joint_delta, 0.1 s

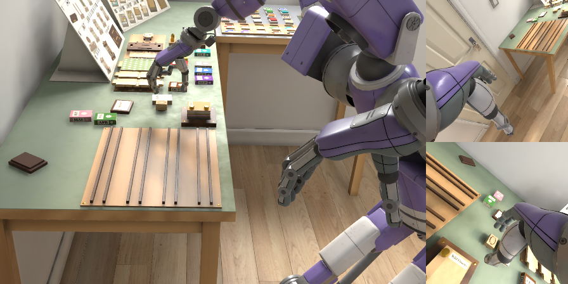R joints 61 129 -66 109 136 -16 -22, 333 -571 68, 0 1 -100, 97 -24 0, 61, tips 15 8 124, 23 84 126, 6 83 126, -10 40 66. L joints 139 77 -58 97 116 -100 -15, 421 340 323, 0 -1 -100, -67 75 0, 96, tips 15 12 123, 21 -106 124, 4 -106 125, -13 -107 122. Torso joints 307. Base. Camera 759 738 676, -35 -80 -49, -93 38 4

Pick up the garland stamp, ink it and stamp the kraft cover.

R405486536477504558570498t499500500i501500500m500500499r500500500 L500500500500501500500500
